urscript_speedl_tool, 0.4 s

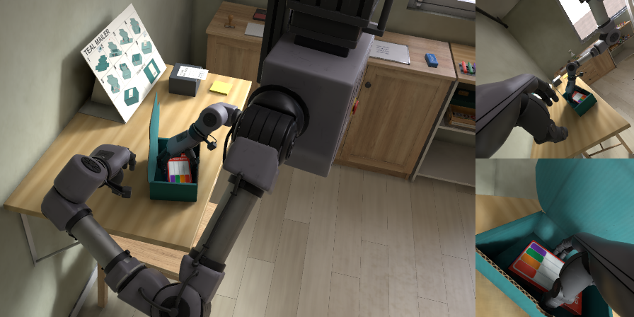R -85 1115 1209, 0 100 0, -99 0 -16, 86, tips 15 -4 124, 25 97 125, 5 97 125, -11 41 63, -27 37 58. L -187 829 853, 6 94 34, -18 34 -92, 52, tips 15 -13 124, 23 -80 126, 5 -80 125, -11 -40 66, -27 -38 59. Base. Camera 2133, 6 66 75, 100 -10 0

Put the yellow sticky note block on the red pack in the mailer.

speedl(in_tool([0.000, 0.000, -0.017, 0.00, 0.00, 0.00]), a=5) # right
rq_move(25) # right
set_thumb([0.000, 0.000, 0.000]) # right
set_index([0.000, 0.000, 0.000]) # right
set_middle([0.000, 0.000, 0.000]) # right
set_ring([0.000, -0.004, 0.005]) # right
set_little([0.000, 0.000, 0.000]) # right
speedl(in_tool([0.000, 0.000, 0.000, 0.00, 0.00, 0.00]), a=5) # left
rq_move(118) # left
set_thumb([0.000, 0.000, 0.000]) # left
set_index([0.000, 0.000, 0.000]) # left
set_middle([0.000, 0.000, 0.000]) # left
set_ring([0.000, 0.000, 0.000]) # left
set_little([0.000, 0.000, 0.000]) # left
set_base([0.000, 0.000, 0.000])
